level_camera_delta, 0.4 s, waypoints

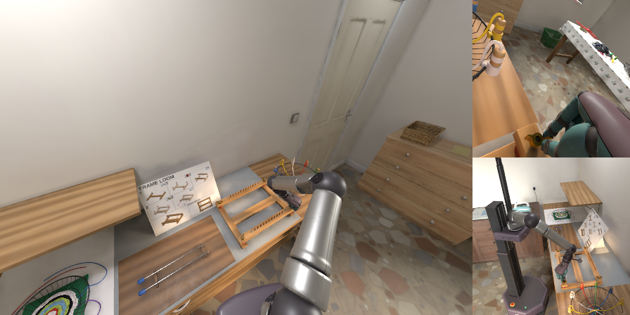R 340 807 573, 12 99 2, 94 -11 -32, 0, tips 13 39 124, 16 53 126, 6 44 64, -10 42 57, -22 41 52. Base. Camera 889, 0 60 80, 100 0 0

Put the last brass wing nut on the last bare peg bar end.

R484501506499587501500t503507498i501492498m500500500r500500500l500500500 B500500500
